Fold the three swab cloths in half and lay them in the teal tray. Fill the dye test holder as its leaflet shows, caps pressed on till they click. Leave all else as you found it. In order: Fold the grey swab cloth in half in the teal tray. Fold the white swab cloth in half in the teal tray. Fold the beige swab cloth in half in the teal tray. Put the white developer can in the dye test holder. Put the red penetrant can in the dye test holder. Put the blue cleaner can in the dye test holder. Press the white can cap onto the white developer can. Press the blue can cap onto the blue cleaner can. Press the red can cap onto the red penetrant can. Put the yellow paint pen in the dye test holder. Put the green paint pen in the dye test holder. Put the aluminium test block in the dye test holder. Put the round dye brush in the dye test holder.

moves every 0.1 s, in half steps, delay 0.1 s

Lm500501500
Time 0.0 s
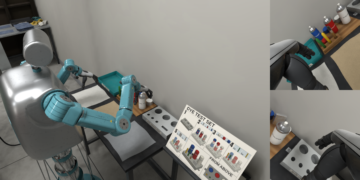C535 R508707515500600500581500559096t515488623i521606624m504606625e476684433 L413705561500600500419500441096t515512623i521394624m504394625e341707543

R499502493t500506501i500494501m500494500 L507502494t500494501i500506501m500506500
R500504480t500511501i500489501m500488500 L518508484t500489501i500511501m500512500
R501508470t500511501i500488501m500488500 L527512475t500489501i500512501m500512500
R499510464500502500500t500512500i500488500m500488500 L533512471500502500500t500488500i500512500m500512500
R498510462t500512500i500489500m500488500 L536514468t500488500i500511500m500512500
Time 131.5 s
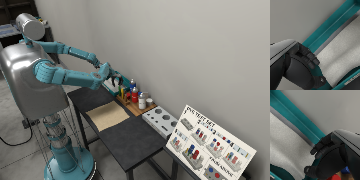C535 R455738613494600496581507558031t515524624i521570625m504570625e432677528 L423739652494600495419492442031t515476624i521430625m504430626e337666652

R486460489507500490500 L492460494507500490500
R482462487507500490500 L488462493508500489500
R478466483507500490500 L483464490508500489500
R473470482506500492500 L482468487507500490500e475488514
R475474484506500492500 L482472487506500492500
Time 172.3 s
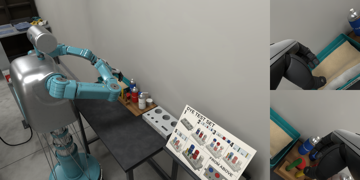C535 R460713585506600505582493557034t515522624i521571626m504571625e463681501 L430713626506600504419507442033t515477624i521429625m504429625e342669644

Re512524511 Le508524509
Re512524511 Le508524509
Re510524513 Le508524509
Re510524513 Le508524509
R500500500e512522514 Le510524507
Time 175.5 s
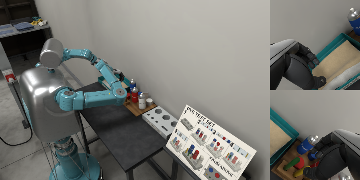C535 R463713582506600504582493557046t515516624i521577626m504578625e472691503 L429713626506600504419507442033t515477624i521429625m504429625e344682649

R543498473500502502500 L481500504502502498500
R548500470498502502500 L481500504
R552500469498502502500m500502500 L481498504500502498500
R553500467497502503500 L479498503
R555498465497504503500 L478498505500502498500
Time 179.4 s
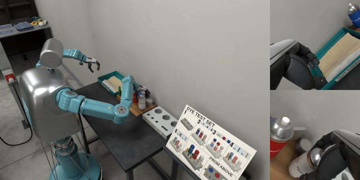C535 R507734554500600500588500547063t515508624i521587626m504586625e474698471 L411712630512599507415514449033t515477624i521429625m504429625e321681649

Rt500505500i500496500m500495500
Rt500505500i500496500m500495500
Ri500496500m500495500
Rt500504500i500495500m500495500
Rt500504500i500495500m500495500
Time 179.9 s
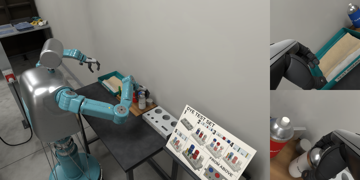C535 R507734554500600500588500547051t515515624i521581626m504580625e474698471 L411712630512599507415514449033t515477624i521429625m504429625e321681649

Rt500504500i500495500m500499500
Rt500499500i500495500m500501500
R500502500t500508499i500495499m500496499
Rt501518497i500489498m500493498
Rt502527494i500484497m500490498
hold
Rt502526494i499483497m501489498
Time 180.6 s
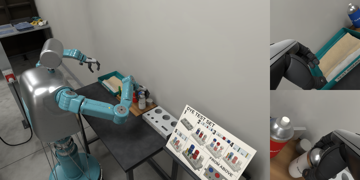C535 R507734554500600500588500547045t515518624i522577625m504577625e474698471 L411712630512599507415514449033t515477624i521429625m504429625e321681649

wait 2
Rt502526494
hold
R500494500
R500482500
R500468500
R500462500
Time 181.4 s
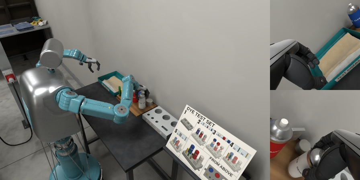C535 R507731554500600499588500547044t515517624i521577625m504577625e475697471 L411712630512599507415514449033t515477624i521429625m504429625e321681649

R502460498
R505462495
R511468488500502500500
R519476480500504500500
R527484471500504500500
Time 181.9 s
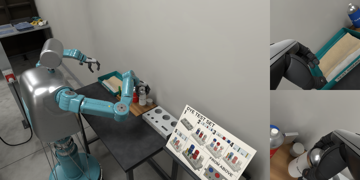C535 R509722552500600500589500546044t515517624i521577625m504577625e475693470 L411712630512599507415514449033t515477624i521429625m504429625e321681649

R533490464500506500500
R537494461500506500500
R540494458500506500500
R541494456500506500500
R541494456500506500500
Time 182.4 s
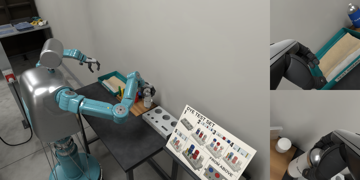C535 R519720541500600500591500541044t515517624i521577625m504577625e475692464 L411712630512599507415514449033t515477624i521429625m504429625e320681649

R541494456500508500500
R541494454500508498500
R541494454500506498500
R543494454500506500500
R545494457500508500500
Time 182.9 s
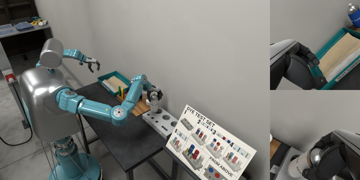C535 R530719529500600500593500536044t515517624i521577625m504577625e474690458 L411712630512599507415514449033t515477624i521429625m504429625e320681649

R545496457498508500500
R545498457498508500500e499488487
R545498457500506498500
R543498456500506498500
R542500460500508500500
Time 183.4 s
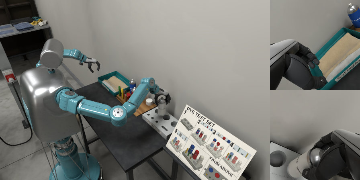C535 R542719517500600500596500530044t515517624i521577625m504577625e473688455 L411712630512599507415514449033t515477624i521429625m504429625e321681649

R541500462500508500500
R539500464500506500500
R537498461500506500500
R537498463500506498500
R536498467500506498500
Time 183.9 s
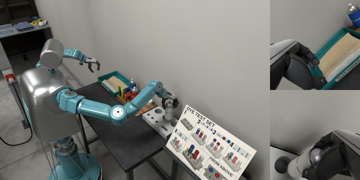C535 R553719507500600500597500523044t515517624i521577625m504577625e474687456 L411712630512599507415514449033t515477624i521429625m504429625e321681649

R531500470
R529504474498504500500
R524506477498504500500
R516510483500504498500
R508516492
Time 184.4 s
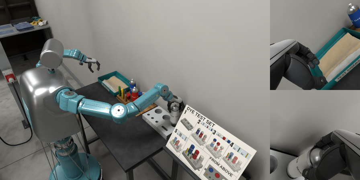C535 R560721500500600500598500520044t515517624i521577625m504577625e475686459 L411712630512599507415514449033t515477624i521429625m504429625e321681649

R503518495
hold
hold
hold
hold
R502504500
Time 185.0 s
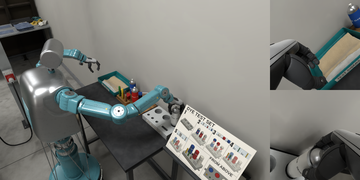C535 R560723499501600500598499519044t515517624i521577625m504577625e475687458 L411712630512599507415514449033t515477624i521429625m504429625e321681649

R502508498
R503512497
R503514497
R500516498
R500518500
